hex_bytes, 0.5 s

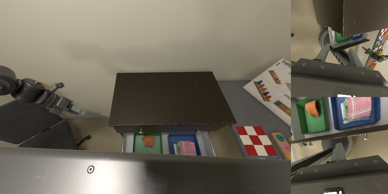R 282 822 -66, -27 90 35, 96 24 11, 0. L -338 523 244, 51 86 -4, 84 -50 -22, 60. Base. Camera 1054, 0 84 54, 100 0 0

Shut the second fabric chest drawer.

7148AAAAF7FE81C7F5FFF7307C87C985A825827748800800800
